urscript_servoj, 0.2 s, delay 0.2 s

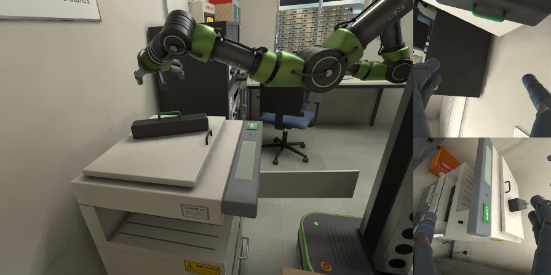R joints -1 -28 137 31 -102 -34, 351 -56 1038, 51 76 -41, 51 12 85, 126, tips 0 -75 146, 12 74 147, -12 74 147. L joints 18 44 70 39 -64 -147, 804 260 1199, 32 -80 -51, 90 43 -10, 116, tips 0 67 145, 12 -66 147, -12 -66 147. Torso joints 721. Camera 472 923 1323, 25 -86 -44, -97 -25 -7
servoj([-0.0171, -0.4936, 2.3938, 0.5419, -1.7820, -0.5948]) # right
rq_move(0) # right
set_thumb([0.000, -0.075, 0.146]) # right
set_index([0.012, 0.074, 0.147]) # right
set_middle([-0.012, 0.074, 0.147]) # right
servoj([0.3081, 0.7657, 1.2194, 0.6885, -1.1151, -2.5706]) # left
rq_move(21) # left
set_thumb([0.000, 0.067, 0.145]) # left
set_index([0.012, -0.066, 0.147]) # left
set_middle([-0.012, -0.066, 0.147]) # left
set_torso([0.721])

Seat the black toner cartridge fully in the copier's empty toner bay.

servoj([-0.0186, -0.4951, 2.3922, 0.5408, -1.7791, -0.5953]) # right
servoj([0.3088, 0.7661, 1.2180, 0.6896, -1.1151, -2.5717]) # left
rq_move(20) # left
set_thumb([0.000, 0.067, 0.146]) # left
set_index([0.012, -0.066, 0.146]) # left
set_middle([-0.012, -0.066, 0.146]) # left
set_torso([0.678])
